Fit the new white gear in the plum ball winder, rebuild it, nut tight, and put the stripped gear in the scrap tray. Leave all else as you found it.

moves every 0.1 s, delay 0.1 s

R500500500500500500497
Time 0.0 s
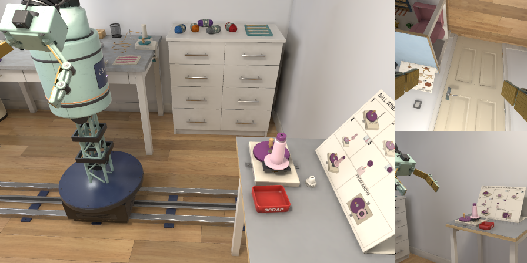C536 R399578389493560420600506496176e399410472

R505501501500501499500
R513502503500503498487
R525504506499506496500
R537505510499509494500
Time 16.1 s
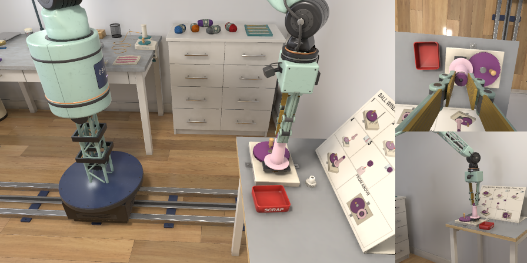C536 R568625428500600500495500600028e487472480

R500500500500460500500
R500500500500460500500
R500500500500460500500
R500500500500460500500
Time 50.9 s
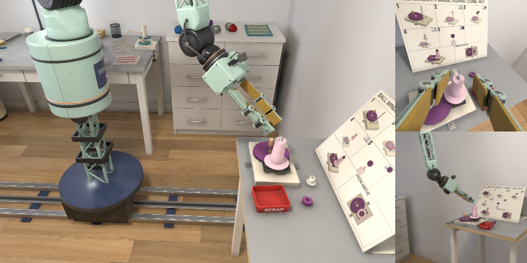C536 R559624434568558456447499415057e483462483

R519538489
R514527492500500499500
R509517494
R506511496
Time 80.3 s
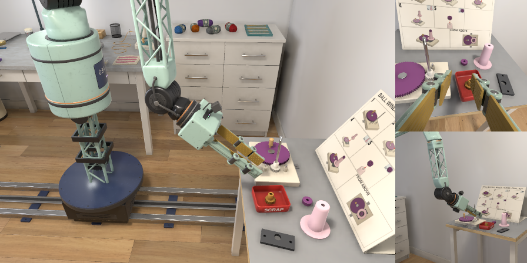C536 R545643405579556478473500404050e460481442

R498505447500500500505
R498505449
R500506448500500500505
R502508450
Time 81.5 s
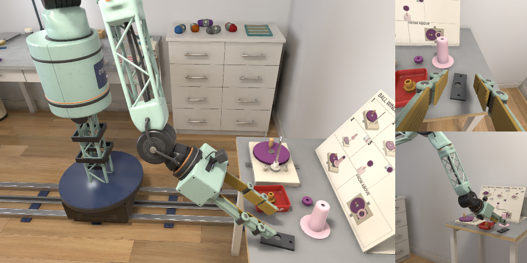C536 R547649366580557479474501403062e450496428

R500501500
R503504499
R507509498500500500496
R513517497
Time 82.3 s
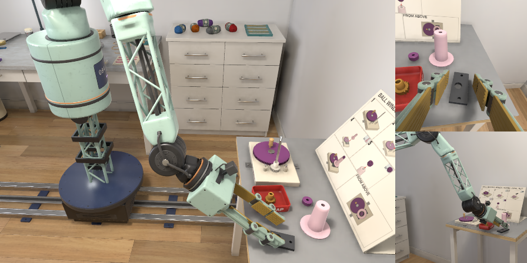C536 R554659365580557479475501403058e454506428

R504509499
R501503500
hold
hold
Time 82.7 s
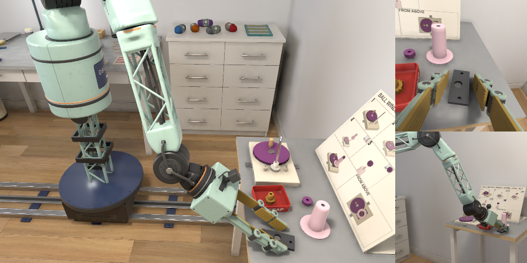C536 R555663364580556479474500403058e456511427

R500501500
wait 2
R500501500500500500460
R500501500500500500460
R500501500500500500460
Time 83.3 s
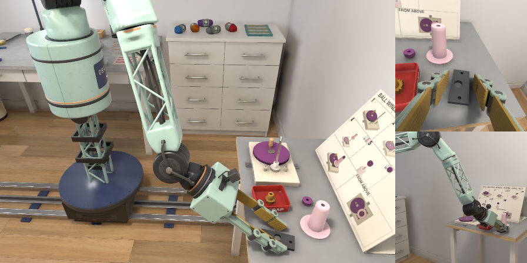C536 R555663364580556478474500403058e456511427

R500501501500500501490
R500501501500500501490
R500501500500500500490
R500497500500500500490
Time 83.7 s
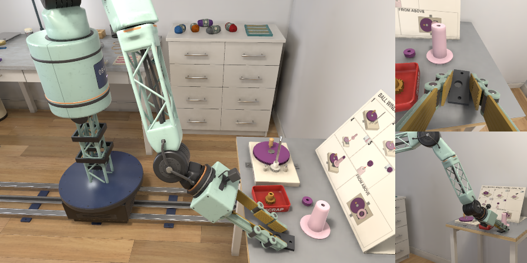C536 R555663364580556478474500403041e456511428

R501490501
R502478506500499500500
R503466514500497500500
R505460524501496501500
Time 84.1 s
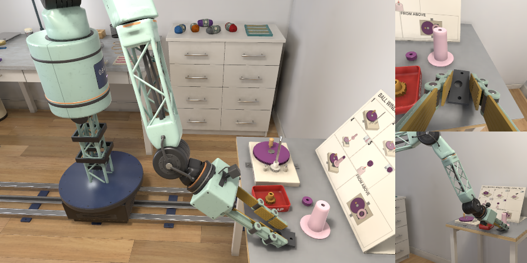C536 R555659365580556478474500403040e456507429

R507462532501496501500
R507466538501495500500
R508470542501495500500
R508472543501494500500
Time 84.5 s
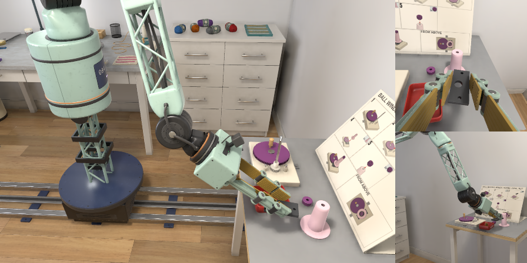C536 R558641380581556482479499402040e458486438

R508474544501494500500
R508474544501494500500
R509474544501494500500
R509474545501494500500
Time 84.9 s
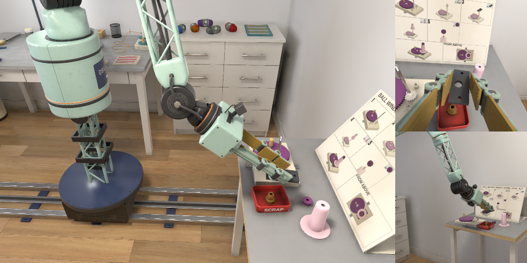C536 R561630399582556487485499401040e461473448

R508474545501494500500
R508477545501494500500
R509483545501494500500
R508493538501494500500
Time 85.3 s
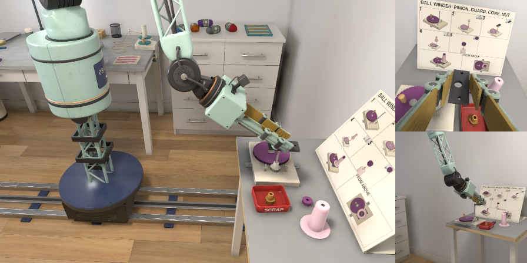C536 R565619418582556492492499400040e463462459

R504504523
R502508510
R501506503
R500501501501499499500
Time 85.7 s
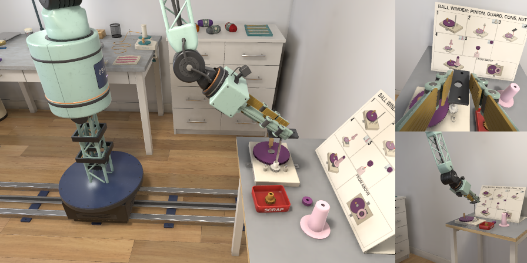C536 R566620427582557496496499400040e466463460

hold
hold
R500508500
R500516500
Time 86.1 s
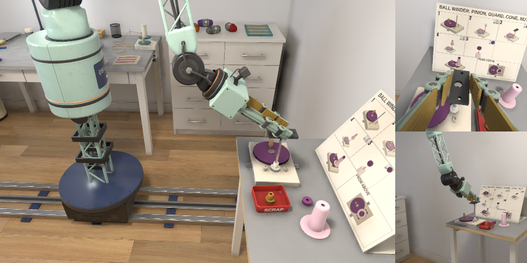C536 R566620427583556497496500400040e466464459

R500528500
R500537500
R500542499
R500542500
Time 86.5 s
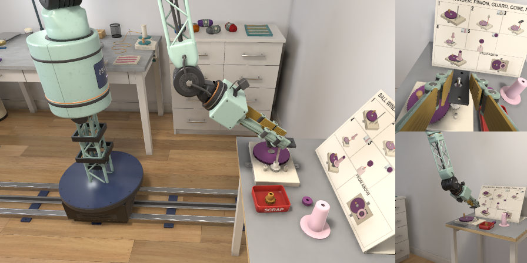C536 R566634427583556498497500400040e470476455

R499536500
R500529500
R499520500
R500513500
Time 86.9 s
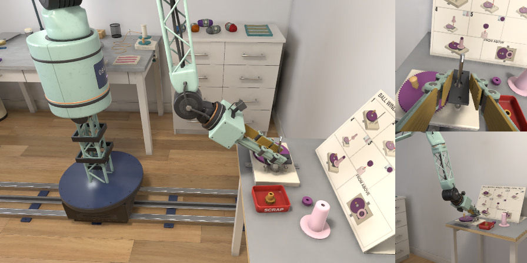C536 R566648427583556497497500400040e473488451

R500509501
R500507501
R500504500
hold
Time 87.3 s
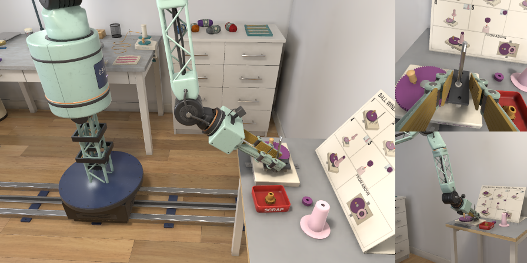C536 R566652427583556497496500400040e474491451

hold
hold
R499501500
R500503500
R500505500
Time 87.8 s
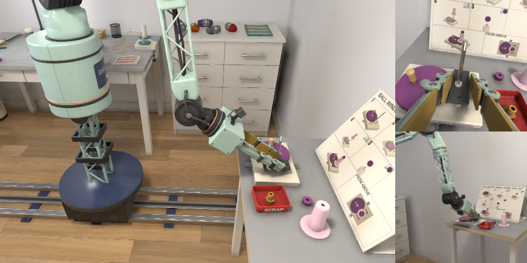C536 R566652427583556497496500400040e475491451

R500505500
hold
hold
hold
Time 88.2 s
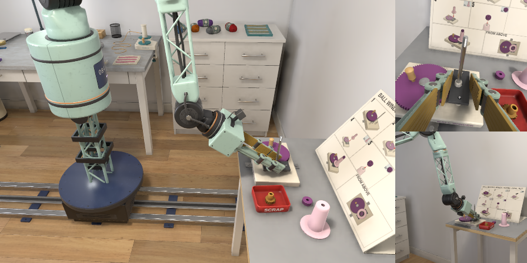C536 R566654427583556497496500400040e475492450

R500501500500500501516
hold
hold
hold
hold
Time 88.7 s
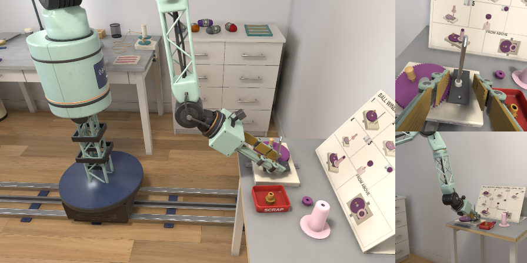C536 R566654427583556497496500400057e475492451

hold
R496498501
R489493501500501500500
R478485498500503500500
R468475495500506500500
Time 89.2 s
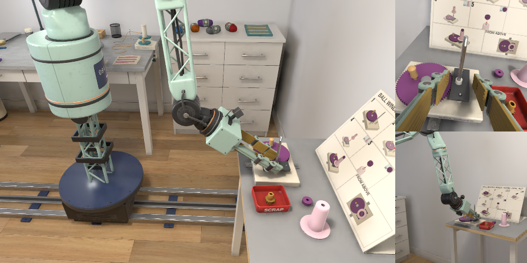C536 R561651427582556495494500400057e473488450

R469471485500510499503
R480473472500515500503
R499481460500519500504
R516487455500520500500
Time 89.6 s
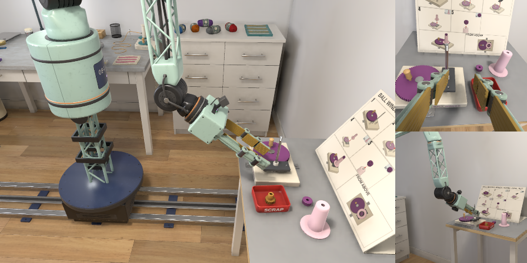C536 R553640416580555479474500403060e468477452

R526495453500520501500
R530498452499520501500
R531500455498520500503
R531502456498520500500
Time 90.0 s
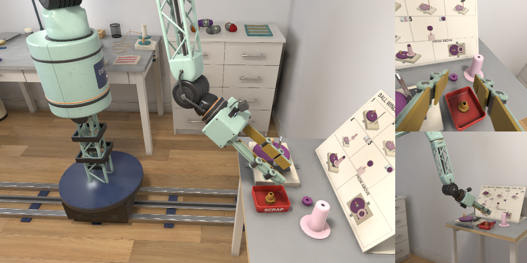C536 R565639396572556460450502413064e475480457

R528504463498516501500
R520505476498511501500
R511504487498507500500
R505501495
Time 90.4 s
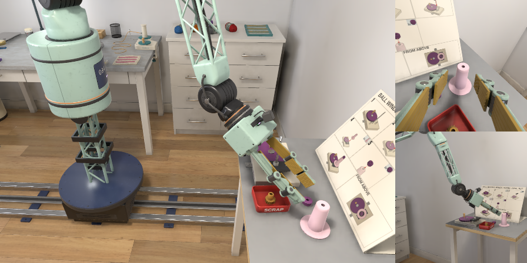C536 R573641384565556449437501422064e480486460

hold
hold
R505505496
R510511492500500500495
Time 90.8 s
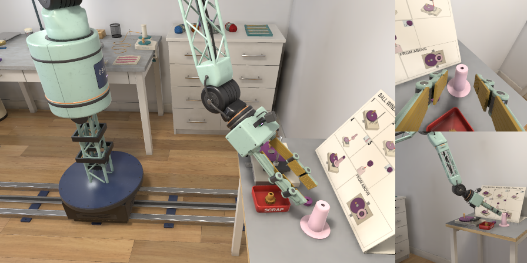C536 R574641384564556447436500423064e481486461

R517519486
R520522483
R519521484
R514516488
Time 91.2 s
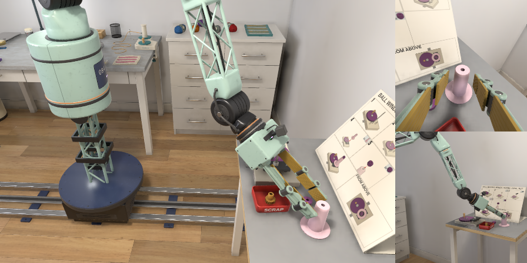C536 R582650377564556448436500423059e484499458

R509510493
R506507495
hold
hold
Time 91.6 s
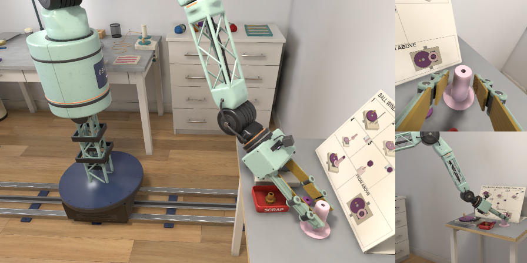C536 R585654375564556447436500423059e485504457

R500499500
hold
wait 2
R500500500500500500460
R500500500500500500460
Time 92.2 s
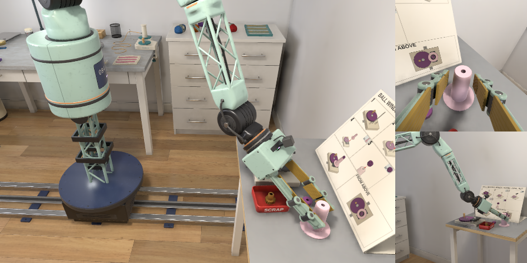C536 R585654375564556447436500423059e485504457

R500500500500500500460
R500500500500500500460
R500500500500500500462
hold
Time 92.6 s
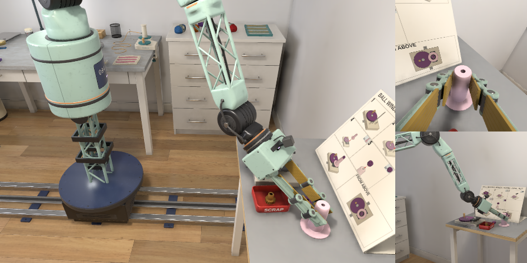C536 R585654375564556447436500423037e485504457

R500496500
R499489500
R498477502
R498464506500499500500
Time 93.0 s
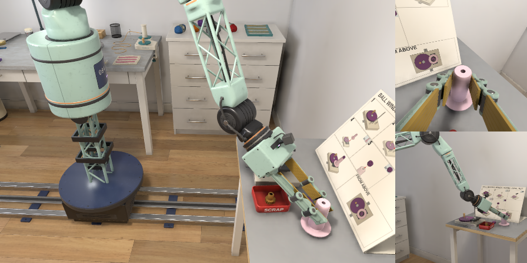C536 R585649375565555447436500423037e485500458

R496457512
R494456518501498501500
R493459525
R491464532500498501500
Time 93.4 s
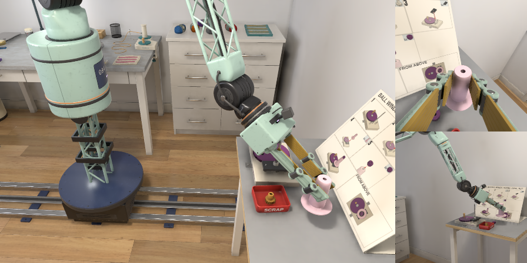C536 R582630383566555449438500421037e481481463

R489469537500497500500
R488475541500497500500
R487477542501497501500
R487478543501497501500
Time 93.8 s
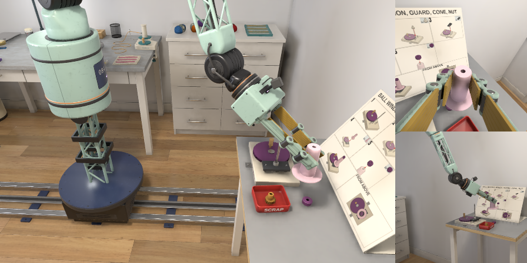C536 R577619397567555450441500420037e479469470

R487479544501497501500
R487481544501497500500
R487484544501497501500
R487489544500496501500
